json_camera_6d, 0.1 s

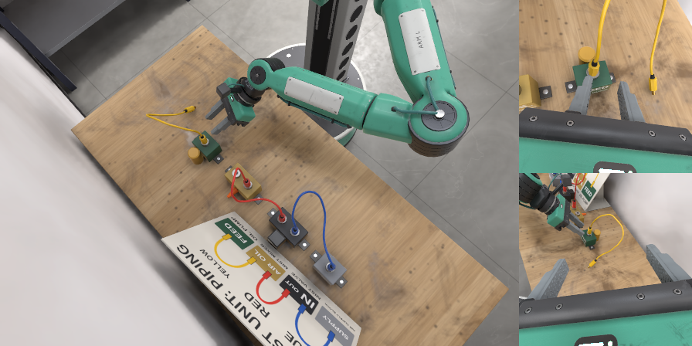R -246 -432 817, 13 98 17, -89 19 -41, 110. L -121 -131 941, -66 46 59, -35 -89 29, 36. Base. Camera 1797, -7 -32 -94
{"right": {"position": [-0.246, -0.432, 0.817], "rotation": [0.433, 0.094, -0.896, -0.892, 0.190, -0.411], "gripper": 0.110}, "left": {"position": [-0.121, -0.131, 0.941], "rotation": [-0.664, 0.012, -0.748, -0.349, -0.890, 0.295], "gripper": 0.036}, "base": [0.000, 0.000, 0.000]}

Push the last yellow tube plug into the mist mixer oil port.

{"right": {"position": [-0.246, -0.432, 0.817], "rotation": [0.433, 0.094, -0.896, -0.892, 0.190, -0.411], "gripper": 0.110}, "left": {"position": [-0.134, -0.149, 0.951], "rotation": [-0.710, 0.131, -0.692, -0.392, -0.890, 0.234], "gripper": 0.036}, "base": [0.000, 0.000, 0.000]}
